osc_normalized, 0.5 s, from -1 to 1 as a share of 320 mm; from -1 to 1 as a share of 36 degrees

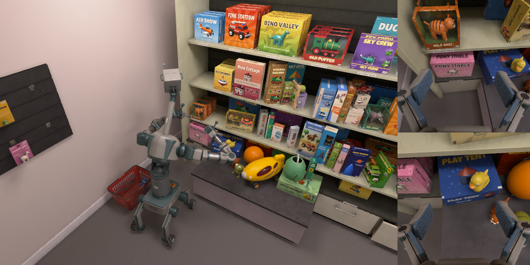R 599 -299 742, 75 -12 -65, -15 -99 0, 96. L 614 22 869, 85 -23 -48, -27 -96 0, 96. Base. Camera -1241 -933 2153, 74 33 -59, 41 -91 0

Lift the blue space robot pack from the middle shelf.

[0.000, 0.000, 0.000, 0.000, 0.000, 0.000, -1.00, 0.033, -0.194, 0.232, -0.029, -0.095, -0.006, -1.00, 0.000, 0.000, 0.000]
